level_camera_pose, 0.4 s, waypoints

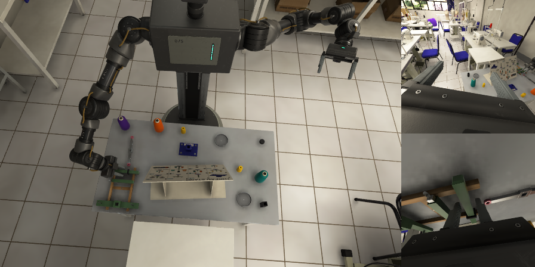R -382 1364 348, 45 89 -3, 7 0 100, 34. L 605 811 641, -33 24 -91, -91 19 38, 110. Base. Camera 1388, 4 92 40, 100 -5 0
R405841337545589497507500600034 L651703410467524409409519538110 B500500500

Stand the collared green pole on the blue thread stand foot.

R405842337545589497506501600034 B500500499
